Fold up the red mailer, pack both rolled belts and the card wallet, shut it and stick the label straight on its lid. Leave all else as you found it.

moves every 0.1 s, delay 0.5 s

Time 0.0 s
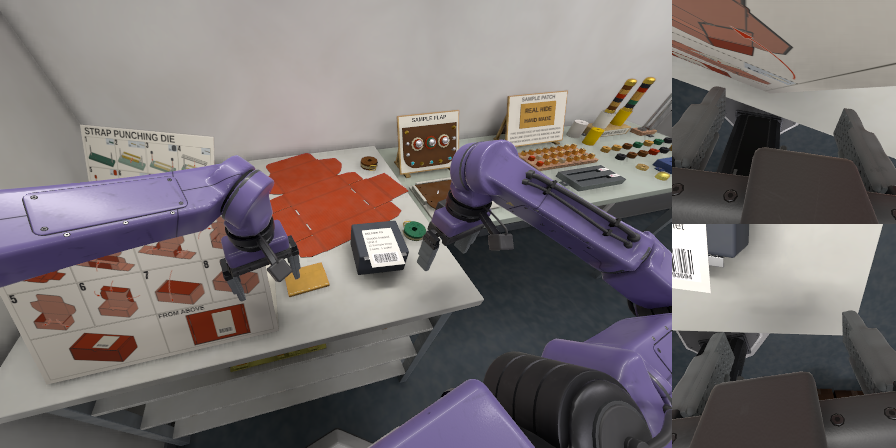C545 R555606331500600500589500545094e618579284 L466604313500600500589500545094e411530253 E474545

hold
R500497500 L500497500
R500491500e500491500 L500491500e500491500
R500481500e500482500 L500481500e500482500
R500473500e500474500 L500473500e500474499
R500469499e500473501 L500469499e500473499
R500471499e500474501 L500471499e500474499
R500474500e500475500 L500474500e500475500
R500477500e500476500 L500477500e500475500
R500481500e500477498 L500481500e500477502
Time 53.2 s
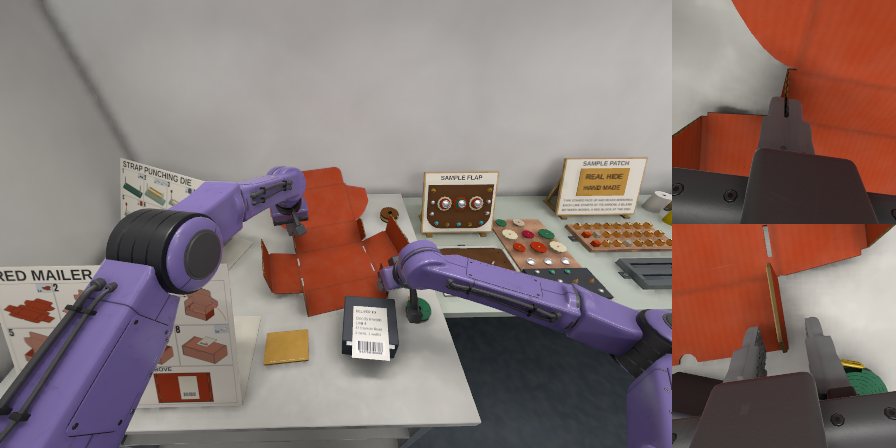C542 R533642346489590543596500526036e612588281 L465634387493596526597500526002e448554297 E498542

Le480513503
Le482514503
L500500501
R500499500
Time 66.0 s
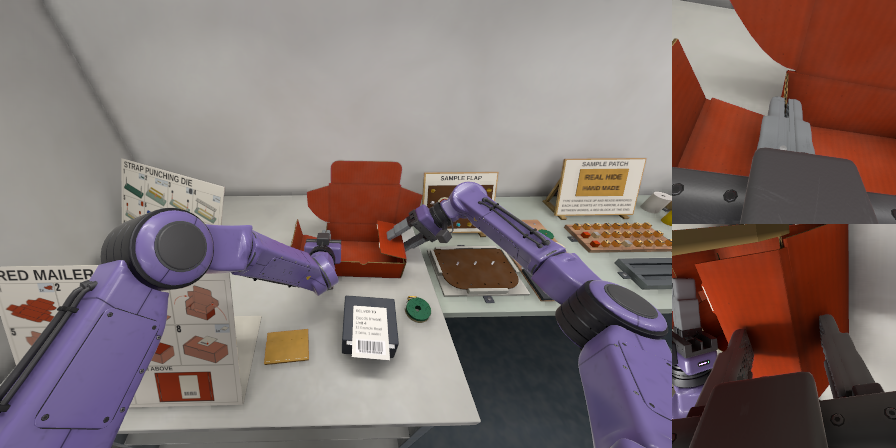C542 R541635376439579503579562497058e597585294 L491635387504533594600501495002e446555298 E498542

R501508505512503480500
R502508506513503481500
R503508506514503482500e499495501
R506509506515503484500e502498499
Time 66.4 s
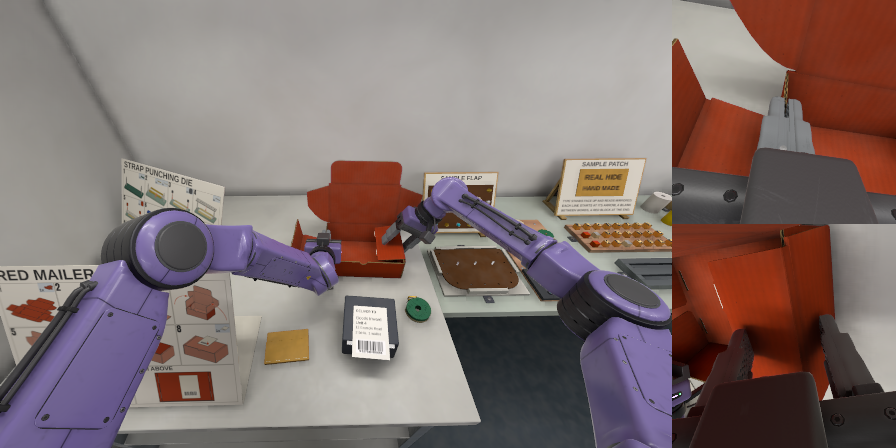C542 R540637376460591511591541496058e597581295 L491635387504533594600501495002e446555298 E498542

R510509506516502486500e506502496
R512508505516501490500e510500494
R513508504514501492500e510502493
R510506504509501496500
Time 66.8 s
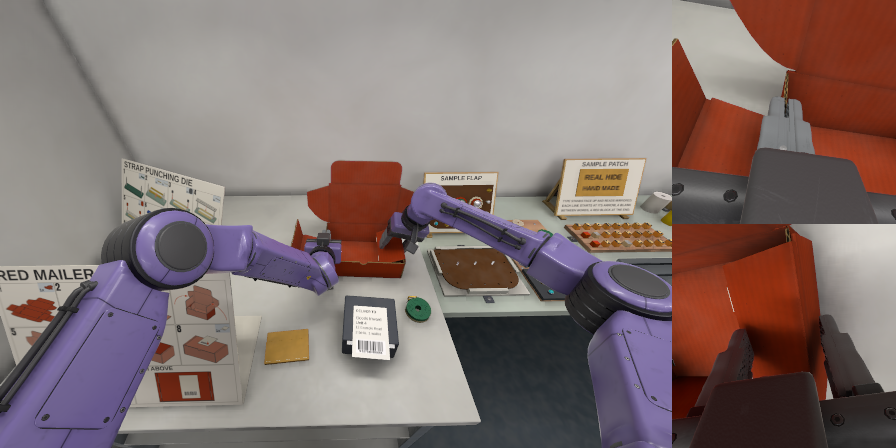C542 R540640377487595529599515496058e597577295 L491635387504533594600501495002e446555298 E498542

R508505503
hold
R506504503
hold
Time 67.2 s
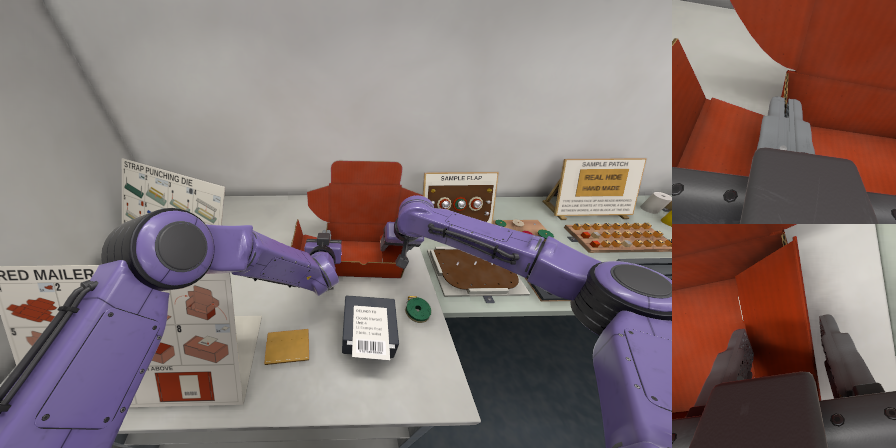C542 R543642378499589545600503496059e600577293 L491635387504533594600501495002e446555298 E498542

hold
hold
R509502503502500491476
R514502503505499484500
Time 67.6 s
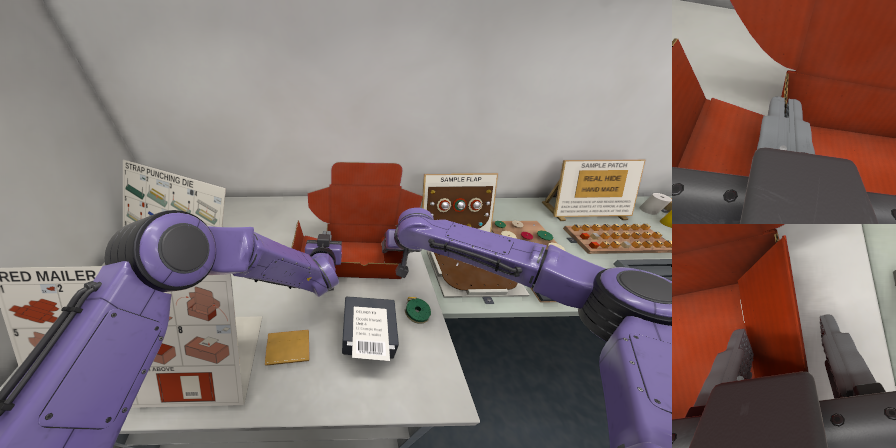C542 R544644378501586550600502496059e601579292 L491636387504533594600500495002e446556298 E498542

R520502503507499478500
R521501503508500478500
R520503503506501483500
R519505503503502489495
